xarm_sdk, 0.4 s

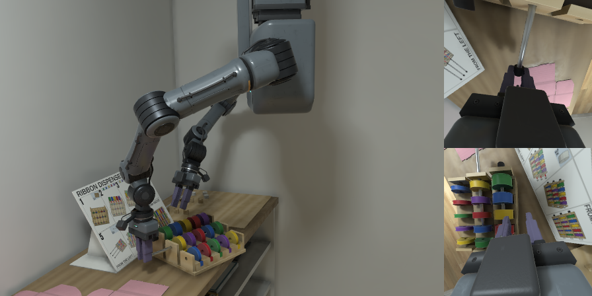R 345 -131 152, 31 39 -87, 78 -62 0, 34. L 437 130 73, 1 1 -100, -69 72 0, 19. Base. Camera 205 1434 677, -2 -98 -20, -100 2 -3
right.set_servo_cartesian([344.9, -131.3, 151.6, 179.8, -29.8, 51.7])
right.set_gripper_position(308)
left.set_servo_cartesian([436.8, 129.6, 72.5, 180.0, 0.7, -136.2])
left.set_gripper_position(171)
base.move(0.0, 0.0, 0.0)

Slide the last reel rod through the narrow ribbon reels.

right.set_servo_cartesian([340.4, -229.0, 145.2, 180.1, -29.7, 55.3])
left.set_servo_cartesian([407.2, 101.1, 72.3, 179.9, 0.5, -136.2])
left.set_gripper_position(0)
base.move(0.1, 0.0, 0.0)
